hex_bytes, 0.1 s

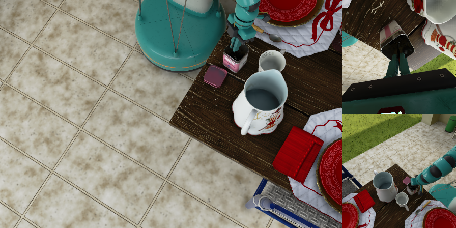R 110 1352 645, -18 94 -29, 48 -17 -86, 7. Camera 1488, -9 96 28, 100 9 0

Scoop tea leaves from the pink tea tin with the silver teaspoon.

8217EA82B7A1772756FF5
